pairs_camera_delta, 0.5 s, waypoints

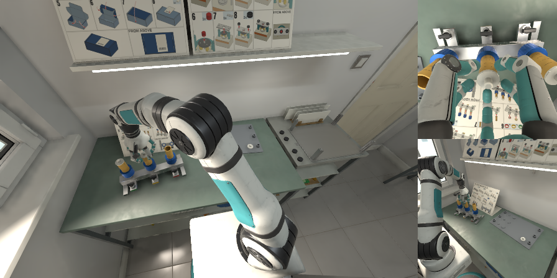R -318 75 745, -1 66 75, -80 -45 39, 49, tips 0 -32 147, 31 -10 147, 20 26 147, -19 26 147, -30 -10 147. Base. Camera 817, 0 -66 -75

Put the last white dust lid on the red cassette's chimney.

position x=+2 y=-21 z=-24 grip=+3 thumb thumb_x=+0 thumb_y=-2 thumb_z=+0 index index_x=+2 index_y=+0 index_z=+0 middle middle_x=+0 middle_y=+0 middle_z=+0 ring ring_x=-1 ring_y=+1 ring_z=+0 little little_x=-2 little_y=+0 little_z=+0
